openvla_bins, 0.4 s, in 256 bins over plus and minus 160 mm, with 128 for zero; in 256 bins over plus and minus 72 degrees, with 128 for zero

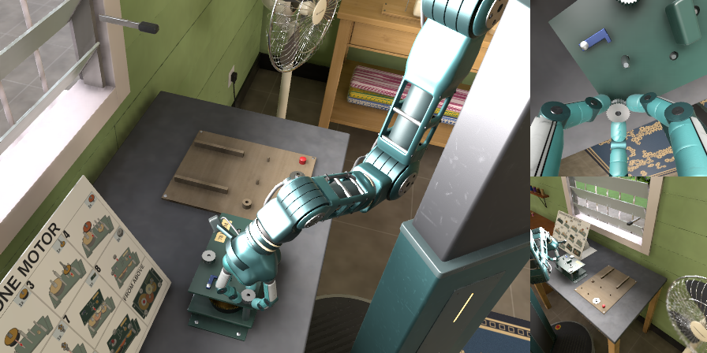R -31 214 919, -9 71 70, 95 -14 26, 23, tips 0 -19 152, 16 10 152, -18 10 152. Base. Camera 892, 9 -71 -70

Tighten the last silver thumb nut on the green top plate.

128 128 128 120 188 186 8 128 139 122 115 120 120 141 121 120 128 128 128
